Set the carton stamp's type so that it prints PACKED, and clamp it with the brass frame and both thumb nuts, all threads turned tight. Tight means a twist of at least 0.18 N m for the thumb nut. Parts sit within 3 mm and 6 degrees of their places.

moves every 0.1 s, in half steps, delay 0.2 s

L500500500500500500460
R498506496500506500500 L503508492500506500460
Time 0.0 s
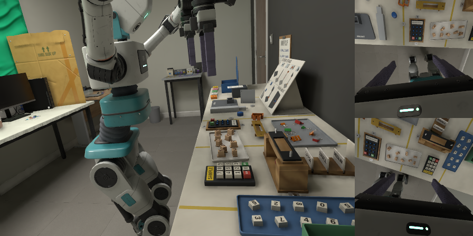C517 R523522428500600501499501400128e461458386 L517519519500600500499500400128e495464590

R497518488500516500500 L508520481500516500460
R496532477500530500500 L516538464500530500500
R493546469500544500500 L524554448500542500500
R492554465500548500500 L529570437500554500460
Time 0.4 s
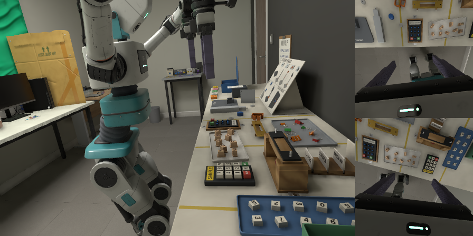C517 R523527424500600500482500402128e460460384 L519525513500600500482500402099e498466586

R492554465498546500500 L532578427500562500460e543542436
R493546475498536500500 L535582423498566498467e540546430
R496536485500522500500 L535584423498566498500e534550427
R499524494 L534588425498566498500
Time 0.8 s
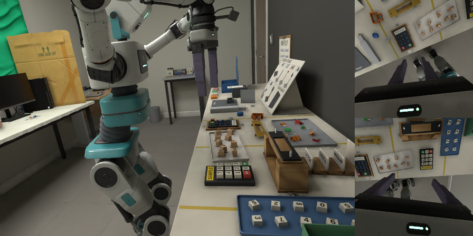C517 R521538418500600500453500412128e457463380 L526542497499600500440500420036e508475572

R500510498500502500500 L534590425498564498500
L531596435500556498500
L526602445500548498500e511558439
L521604456498536500500
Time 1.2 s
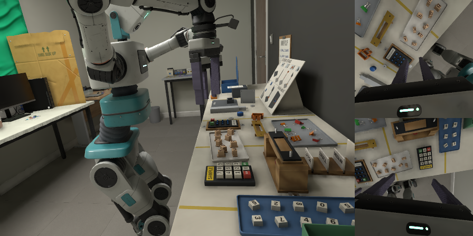C517 R521540417500600500451500413128e457464379 L532560483499600501413500451036e513489556

L515600471498524500500
L510584485498514498500
L505560494
L502534498
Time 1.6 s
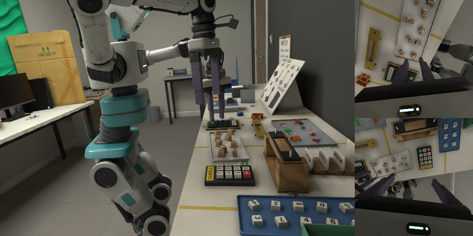C517 R521540417500600500451500413128e457464379 L535582476499600500404500470036e514501547

hold
hold
L500500502500500500500
hold
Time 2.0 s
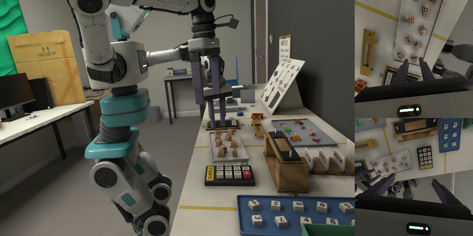C517 R521540417500600500451500413128e457464379 L535585476500600500405500470036e514504547

L500504500
L498518498
L498534498e499510494
L498538498
L500530498500500500478
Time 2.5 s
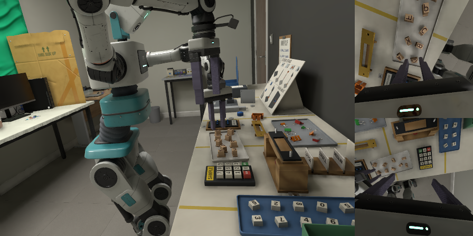C517 R521540417500600500451500413128e457465379 L535589476500600500405500470036e514505546

L500518500
hold
hold
hold
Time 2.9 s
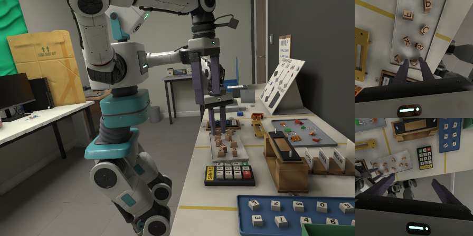C517 R521540417500600500451500413128e457465379 L535594476500600500405500470035e514508546

L500500500
hold
L500500500500500500493
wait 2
L500480500
L500454500
L500426500
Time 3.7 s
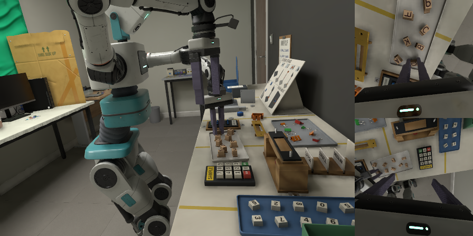C517 R521540417500600500451500413128e457465379 L535593476500600500405500470021e514507546

L500408500
L500398500e496446504
L500400500e492442501
L500418500
